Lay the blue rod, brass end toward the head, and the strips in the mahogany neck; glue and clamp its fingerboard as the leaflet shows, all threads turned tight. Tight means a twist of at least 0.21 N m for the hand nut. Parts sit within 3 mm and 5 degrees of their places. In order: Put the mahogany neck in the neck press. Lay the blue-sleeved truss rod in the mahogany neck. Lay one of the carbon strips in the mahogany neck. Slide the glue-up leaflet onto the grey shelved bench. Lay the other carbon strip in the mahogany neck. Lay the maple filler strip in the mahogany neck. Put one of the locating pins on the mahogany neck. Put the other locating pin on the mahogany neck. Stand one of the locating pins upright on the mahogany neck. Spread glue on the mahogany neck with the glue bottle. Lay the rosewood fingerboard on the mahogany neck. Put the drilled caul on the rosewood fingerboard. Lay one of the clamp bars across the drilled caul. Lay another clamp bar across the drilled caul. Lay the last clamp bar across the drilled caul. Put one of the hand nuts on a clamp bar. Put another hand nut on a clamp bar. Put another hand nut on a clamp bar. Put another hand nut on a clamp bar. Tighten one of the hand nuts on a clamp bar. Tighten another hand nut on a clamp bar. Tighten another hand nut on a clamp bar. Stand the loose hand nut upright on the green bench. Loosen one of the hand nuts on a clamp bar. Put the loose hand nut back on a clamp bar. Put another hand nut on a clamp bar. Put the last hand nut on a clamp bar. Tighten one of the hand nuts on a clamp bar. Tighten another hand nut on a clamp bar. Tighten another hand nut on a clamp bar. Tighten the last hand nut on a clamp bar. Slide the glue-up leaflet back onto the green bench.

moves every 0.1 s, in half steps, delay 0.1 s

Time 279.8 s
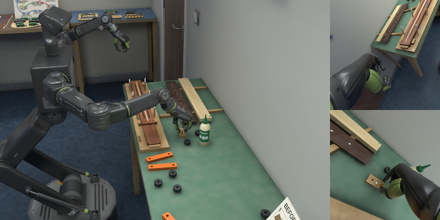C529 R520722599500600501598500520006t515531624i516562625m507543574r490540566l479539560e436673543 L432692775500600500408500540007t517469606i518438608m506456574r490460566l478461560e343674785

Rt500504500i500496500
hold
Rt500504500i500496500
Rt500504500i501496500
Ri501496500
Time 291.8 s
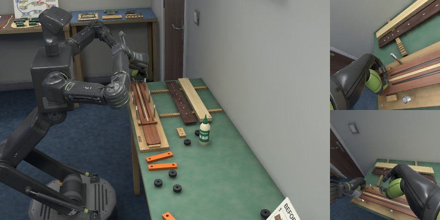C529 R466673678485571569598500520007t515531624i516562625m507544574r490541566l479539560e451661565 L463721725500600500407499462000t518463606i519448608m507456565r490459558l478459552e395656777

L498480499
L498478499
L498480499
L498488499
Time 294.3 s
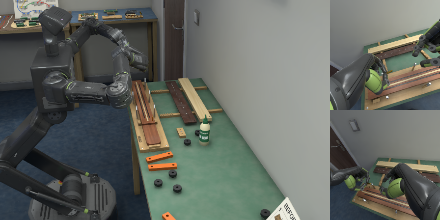C529 R465677683485571569598500520007t515531624i516562625m507544574r490541566l479539560e453663570 L463692705510589455404498474000t518463606i520448608m507456565r490458558l478459552e386653780

R497506508 L498494466475506494500
R497506508 L498496466477504492500
R496506507 L499496468478504493500
R497504505501498498500 L499496471480506494500
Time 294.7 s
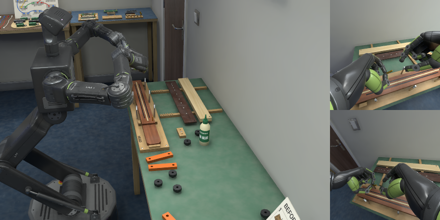C529 R465679685485571569598500520007t515531624i516562625m507544574r490541566l479539560e454664572 L463691697513579440403499478000t518463606i520448608m507456565r490458558l478459552e385657781

R496502502 L499496478484504495500
R497502501500500500500 L498496485490502496500
hold
L498498496
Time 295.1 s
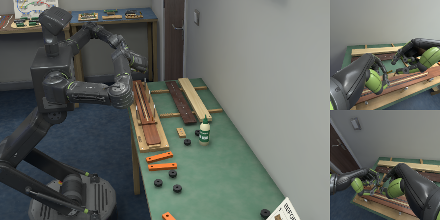C529 R464681687485571569598500521007t515531624i516562625m507544574r490541566l479539560e454665573 L463690692513571431402499481000t518463606i520448608m507456565r490458558l478459552e386659782

hold
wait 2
R497502501501502498500
R496506502502504497500
R495508504505504496500
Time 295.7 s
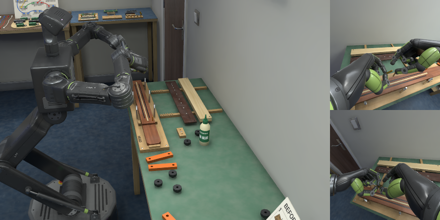C529 R464681687486570570598500520007t515531624i516562625m507544574r490541566l479539560e455665573 L463690692513571430402500481000t518463606i520448608m507456565r490458558l478459552e386659782

R494508506505504496500
R494510506505504496500
R496510507505506496500
R494508506505506496500
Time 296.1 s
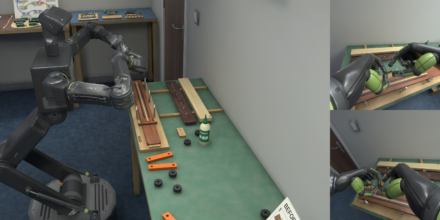C529 R464683688490569572598496517007t515531624i516562625m507544574r490541566l479539560e455668574 L463690692513571430402500481000t518463606i520448608m507456565r490458558l478459552e386659782

R495506504505504496500 Lt501496499r499499500
hold
hold
R497498498
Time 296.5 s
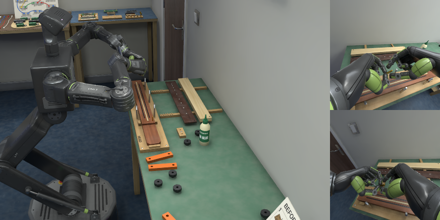C529 R463685690494567574599494514007t515531624i516562625m507544574r490541566l479539560e456670576 L463690692513571430402500481000t518463606i519448608m507456565r490458558l478459552e386659782

hold
hold
hold
Rt500504500i500496500
hold
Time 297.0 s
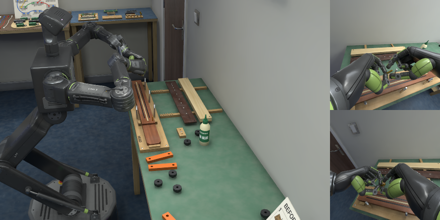C529 R463685690494567574599494514006t515531624i516562625m507544574r490541566l479539560e456670576 L463690692513571430402500481000t518463606i519448608m507456565r489458558l478459552e386659782

Ri500496500
Rt500503500i500496500
Rt500503500i500496500
Ri501495500
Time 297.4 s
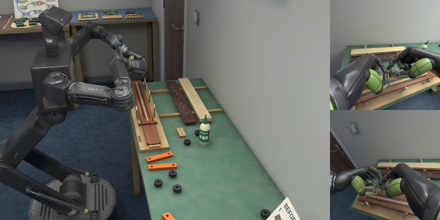C529 R463685690494567574599494514000t515536624i516557625m507544574r490541566l479539560e456670576 L463690692513571430402500481000t518463606i519448608m507456565r489458558l478459552e386659782

Rt500503500i501495500
Rt500503501
Rt500501500
Rt501504498i501495498m500500498r500500498l500500498
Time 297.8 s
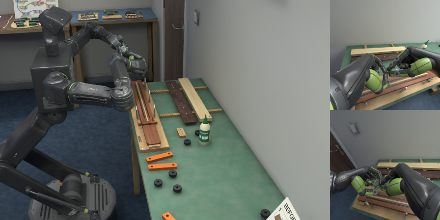C529 R463685690494567574599494514000t515538625i517553626m507544574r490541566l479539560e456670576 L463690692513571430402500481000t518463606i519448608m507456565r489458558l478459552e386659782

Rm500500497r500500497
Rt501507498i501493498m500500497l501500497
Rt500504500i500496499m500500497r500500497
Rm500500497l500501498
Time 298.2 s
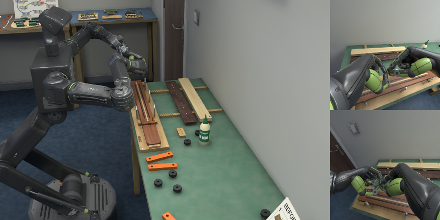C529 R463685690494567574599494514000t516540624i517550625m507544571r490541563l479539557e456670576 L463690692513571430402500481000t518463607i519448608m507456565r489458558l478459552e386659782

Rm500500497
Rt500505499i500497499
Rm500499500
Rt500504499i500499500m500500501r499500501
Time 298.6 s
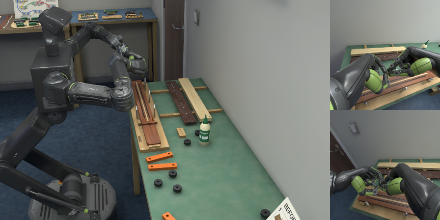C529 R463685690494567574599494514000t515540625i517549625m507544568r490541561l478540556e456670576 L463690692513571430402500481000t518463607i519448608m507456565r489458558l478459552e386659782

Rt500498500i499505501m500500503r500500502l500500501
Rt500493500i498511501m500500505r500499503l500500502
Rt500492500i498512500r500499503
Ri499509500r500500502l500500502
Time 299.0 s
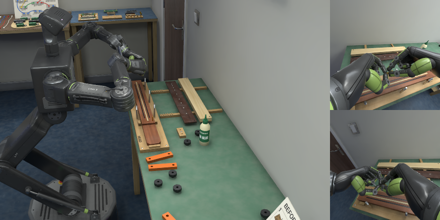C529 R463685690494567574599494514000t515536625i516556626m507544572r490540564l478540557e456670576 L463690692513571430402500481000t518463607i519448608m507456565r489458558l478459552e386659782

Rt500497500r500500502
hold
Rr500500501l500499501
Rl501499501
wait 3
R499498497503500499500
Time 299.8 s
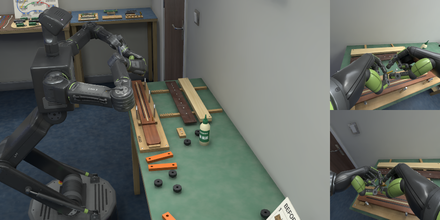C529 R463685690494567574599494514006t515532625i515562626m507544574r490540566l479539560e456670576 L463690692513571430402500481000t518463607i519448608m507456565r489458558l478459552e386659782

R499500497504500500500
R499500497504498500500
R499500497506498502500
R499500497506498502500
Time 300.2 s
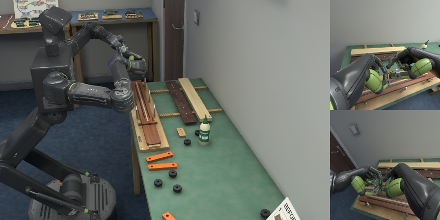C529 R463685690493565576599494515006t515532625i515562626m507544574r490540566l479539560e455671575 L463690692513571430402500481000t518463607i519448608m507456565r489458558l478459552e386659782

R498500496506498502500
R498498496506498502500
R499500497506500502500
R499500497506500502500
